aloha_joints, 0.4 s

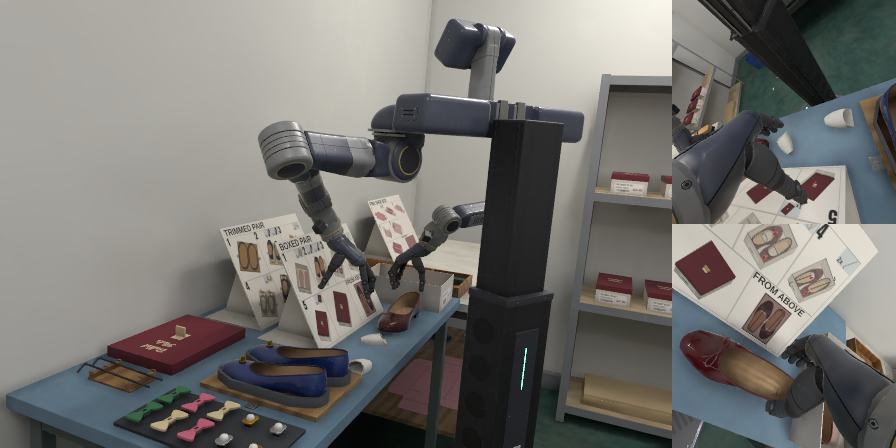R joints 58 57 -128 123 14 -63 60, 320 -82 103, -8 -4 -100, 87 48 -9, 69, tips 15 5 124, 21 89 126, 4 89 125, -13 90 122, -27 92 108. L joints 93 90 -125 129 100 -61 -104, 192 244 163, 14 4 -99, 60 79 12, 96, tips 15 12 123, 21 -106 124, 4 -106 125, -13 -107 122, -28 -104 102. Torso joints 698. Base. Camera -919 1043 553, 81 -56 -16, -56 -83 6
[1.621, 1.567, -2.178, 2.246, 1.753, -1.071, -1.809, 1.00, 0.015, 0.012, 0.123, 0.021, -0.106, 0.124, 0.004, -0.106, 0.125, -0.013, -0.107, 0.122, -0.028, -0.104, 0.102, 1.017, 0.998, -2.234, 2.145, 0.250, -1.104, 1.039, 0.72, 0.015, 0.005, 0.124, 0.021, 0.089, 0.126, 0.004, 0.089, 0.125, -0.013, 0.090, 0.122, -0.027, 0.092, 0.108, 0.698, 0.000, 0.000, 0.000]

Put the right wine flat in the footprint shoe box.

[1.621, 1.566, -2.178, 2.246, 1.754, -1.072, -1.809, 1.00, 0.015, 0.012, 0.123, 0.021, -0.106, 0.124, 0.004, -0.106, 0.125, -0.013, -0.107, 0.122, -0.028, -0.104, 0.102, 1.040, 0.945, -2.313, 2.046, 0.164, -1.021, 1.056, 0.83, 0.015, 0.000, 0.124, 0.021, 0.094, 0.126, 0.004, 0.094, 0.126, -0.013, 0.094, 0.121, -0.027, 0.096, 0.107, 0.698, 0.000, 0.000, 0.000]
